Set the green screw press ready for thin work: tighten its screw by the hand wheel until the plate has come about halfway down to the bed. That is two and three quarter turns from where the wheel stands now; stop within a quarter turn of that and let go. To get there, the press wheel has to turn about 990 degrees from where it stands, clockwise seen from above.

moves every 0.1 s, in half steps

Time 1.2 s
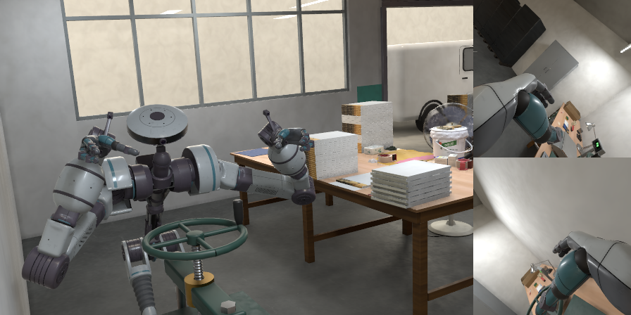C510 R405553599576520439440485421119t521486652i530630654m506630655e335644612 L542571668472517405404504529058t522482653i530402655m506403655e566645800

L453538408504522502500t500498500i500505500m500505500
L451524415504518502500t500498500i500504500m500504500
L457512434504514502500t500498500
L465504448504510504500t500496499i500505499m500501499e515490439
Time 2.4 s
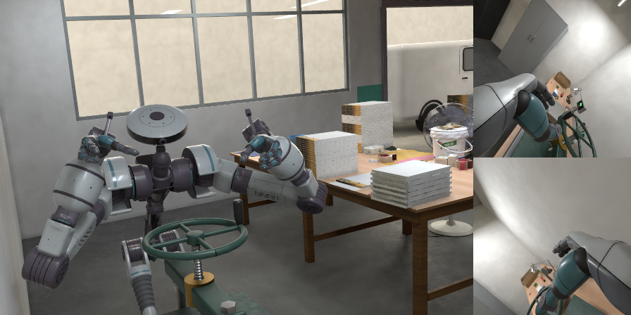C510 R405553599576520438440485421119t521486652i530630654m506630655e335643612 L506571624446529421416490554049t521477653i530408654m506407655e568638740

L429472435517508504500
L439474447514506504500e473454404
L454478461510504502500
L469484474508502500500
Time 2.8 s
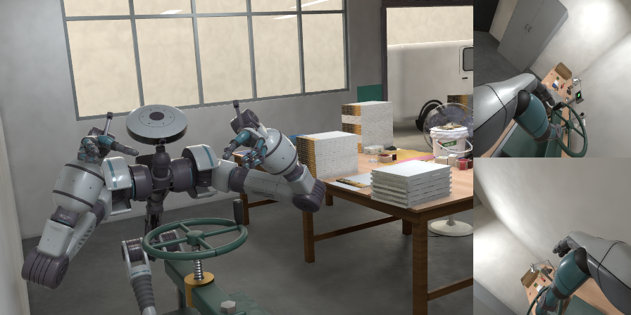C510 R405553599576520439440485421119t521486652i530630654m506630655e335644612 L494566613442535427419483556049t521476653i530408654m506407655e563629719

L485492486
hold
hold
hold
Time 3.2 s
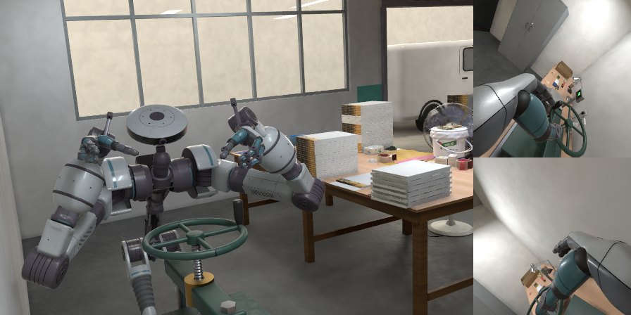C510 R405553599576520439440485421119t521486652i530630654m506630655e335644612 L492566612442536427419482556049t521476653i530408654m506407655e561627715

hold
L500500479496500501500m500502499
L501500456491500502500t500499500m500501499
L501504426487500504500t500495500i500503500m500502500
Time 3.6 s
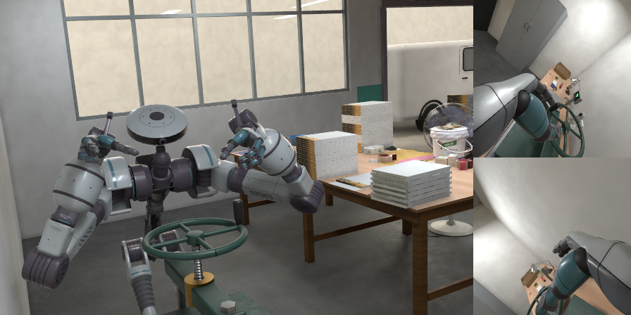C510 R405553599576520439440485421119t521486652i530630654m506630655e335644612 L493566606441533426419483556047t521476653i530408654m506409654e560629713

L501506408484500503500t500499500i500501500e474528467
L500510398484500503500t500498500i500501500e470530463
L499512399483500505500t500501500i500501500e465534461
L496520399483500505500i500501500e463540461
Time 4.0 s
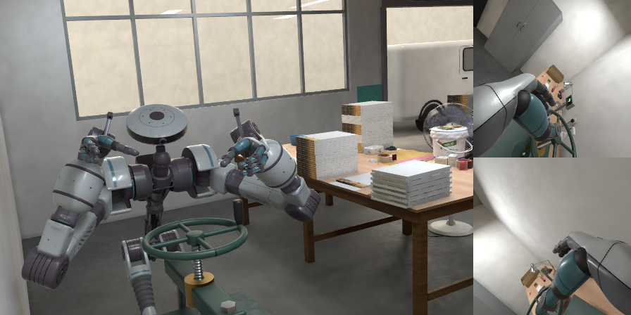C510 R405553599576520439440485421119t521486652i530630654m506630655e335644612 L493567588440525424420487559044t521474653i530409654m506409655e554634706

L494524401481498503500e460540461
L491534403484498503500e458542462
L487544407486498502500e457542464
L484556415487498504500e455550471
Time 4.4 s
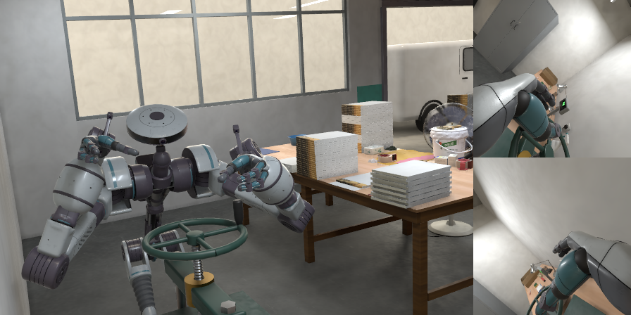C510 R405553599576520439440485421119t521486652i530630654m506630655e335644612 L491575565440516421420493560044t521475653i530410654m506410655e546642698

L480566427489498502500t500499500i500501500m500502500e456554478
L479566444491498502500t500495500i500505500m500506500e463550485
L481560461t500492500i500508500m500509500
L485550474t500489500i500510500m500510500
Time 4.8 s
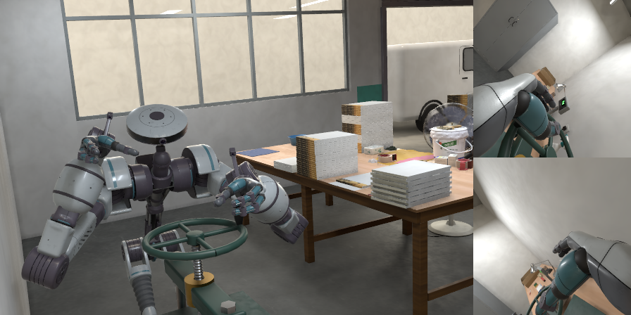C510 R405554598576520439440485421119t521486652i530630654m506630655e335644612 L488587555440511421420494560035t521470653i530415654m506415655e538651694

L488540481499500501500t500496500i500504500m500506500
L491530487t500497500i500505500m500506500
L495522491t500497500i500505500m500506500
L496512496m500506500
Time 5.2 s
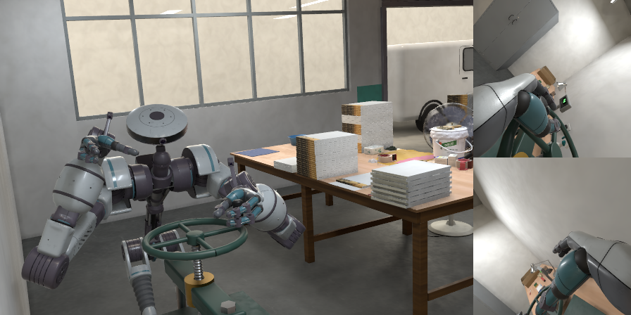C510 R405553599576520439441485421119t521486652i530630654m506630655e335644612 L485594552440511421420494560019t522464653i530423655m506425655e535656694

Lt500496500i500505500m500506500
Lt500495500i500505500m500506500
Li500505500m500506500
Lt500495500i500505500m500506500
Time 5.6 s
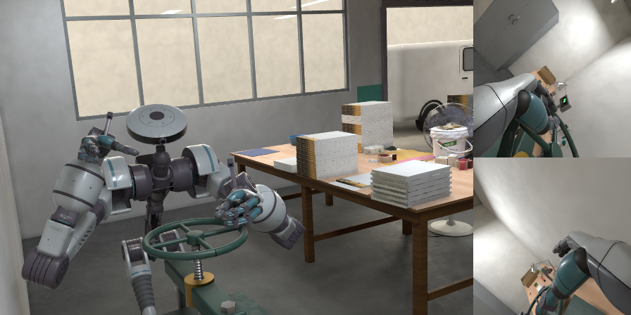C510 R405553599576520439441485421119t521486652i530630654m506630655e335644612 L485594552440511421420494560008t522459653i530429655m506432655e535656694

Lt500495500i500505500
Lt500495500i500505500
Lt500495500i500505500e508494503
Lt499495500e526472509
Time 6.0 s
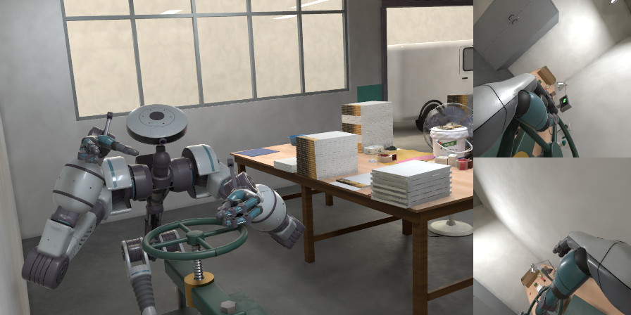C510 R405553599576520439441485421119t521486652i530630654m506630655e335644612 L485594551440511421420495560000t522453653i530435655m506435655e536656694

L500500500t499495500e543448515
Lt500496499i500504499m500502499e549438518
Lt501489496i500508497m500504498e546436518
L499502501e543432518
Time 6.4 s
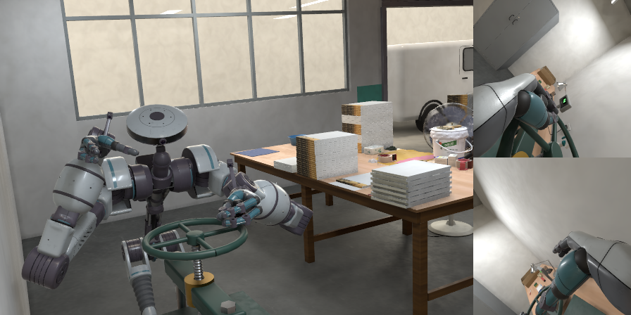C510 R405553599576520439441485421119t521486652i530630654m506630655e335644612 L485594551441510420420495559000t521449653i530436655m506437654e544645697

Lt501492497i500506497m500502499e539428516
Lt501498499i500502499m500499500e534432518
Lt500499499e532432517
Le525436513
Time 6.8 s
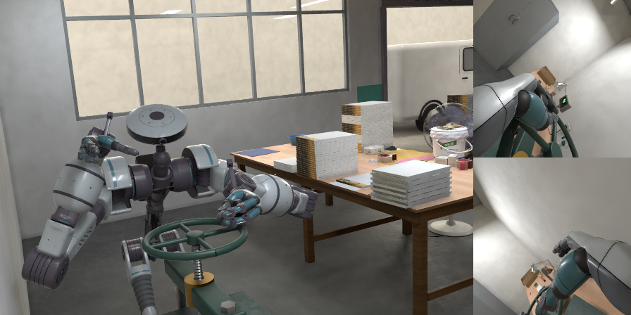C510 R405553599576520439441485421119t521486652i530630654m506630655e335644612 L485594552441510420420495559000t521450652i530435655m506437654e551631700

L500502500
hold
hold
hold
hold
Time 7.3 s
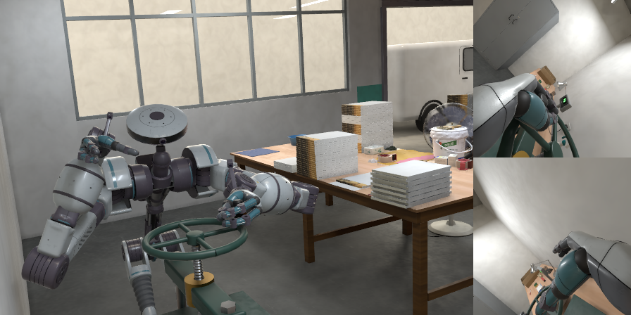C510 R405553599576520439441485421119t521486652i530630654m506630655e335644612 L485594552440510420420495559000t521450652i530436655m506437654e553627701

L504502486e497492494
L507506469e491488484
L506506452501502499500
L506504438503504500500t501496500i499504499m500503500
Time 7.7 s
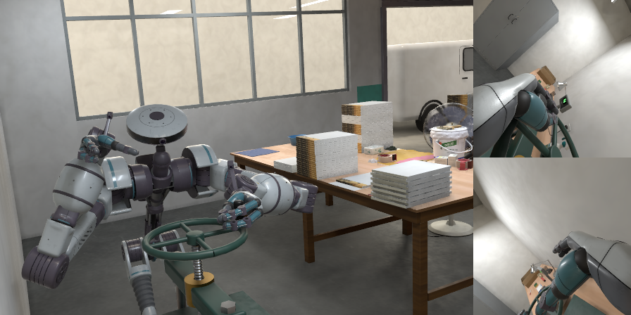C510 R405553599576520439440485421119t521486652i530630654m506630655e335644612 L486594548440510420420495559000t521451652i530436654m506437654e551625698

L500504419506506500500
L491504406507508499500m500502500e457462442
L475504397509512498500e447446435
L461502393511514498500e436430428
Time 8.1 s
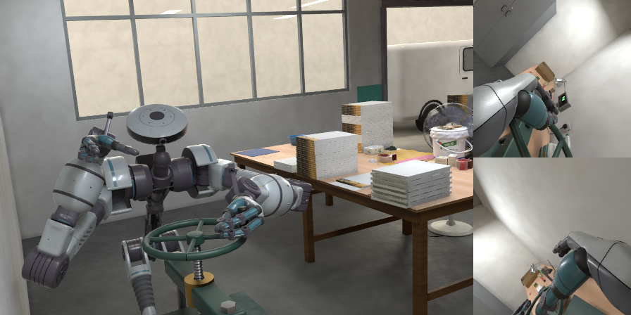C510 R405553599576520439440485421119t521486652i530630654m506630655e335644612 L484595529436514424423493564000t521451653i530437655m506439654e543619687

L445502396516518497500
L426500405516520494500
L411498421517520492500
L399502438517518492500t501497499i500503499e404446438
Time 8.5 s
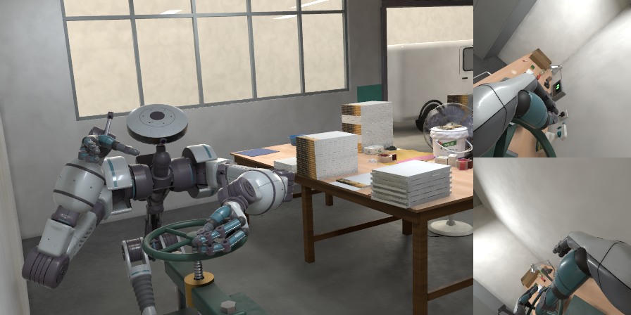C510 R405553599576520438440485421119t521486652i530630654m506630655e335644612 L471595511427523436432488573000t521451653i530436655m506439654e526604672

L386502459517518492500t501498499i500501499m500498500e407464444
L378502480515516492500i500500499e419472454
L378500504512514492500t501497499i500501499e442476471
L381498526509512492500
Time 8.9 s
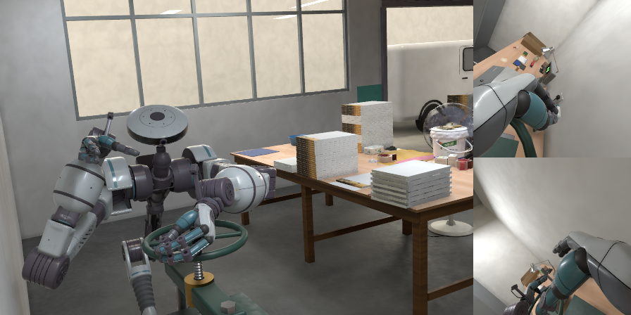C510 R405554598576520439440485421119t521486652i530630654m506630655e335644612 L451596505421531448441483579000t521450653i530435654m506437654e510598663

L390498548507510493500
L398498569504504496500
L417498587500500497500e541482525
L431502599496500498500e555486531
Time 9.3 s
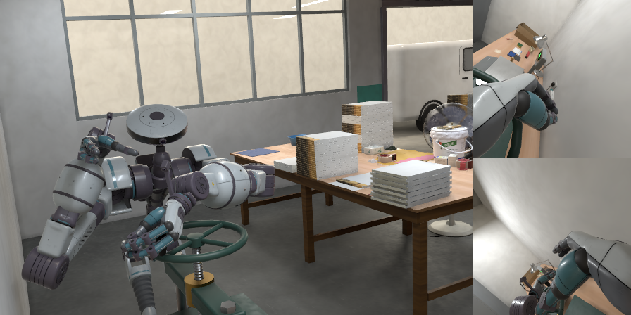C510 R405553599577520439441485421119t521486652i530630654m506630655e335644612 L429596518418535455447481583000t521450653i530435655m506437654e512596664

L450504606494498503500t501497499i500505499m500503499e563506535
L473510617493492507500m500504499e575532543
L502504622490488509500m500503500e583546552
L518500623487488509500e582554556
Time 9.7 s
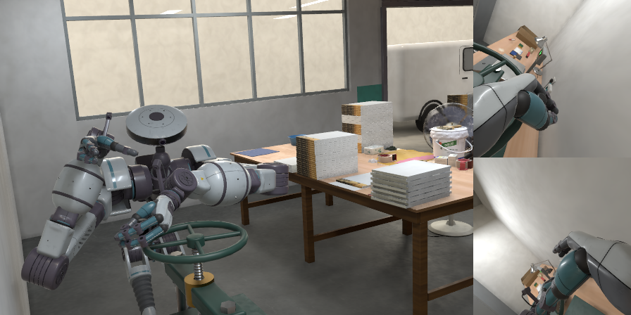C510 R405554598577520439441485421119t521486652i530630654m506630655e335644612 L421597540418531451445484582000t521450653i530435655m506438654e526600672

L533500618484486509500e575562557
L545500613484484509500e576564564
L561502601484484509500e570562566
L578504591485482508500
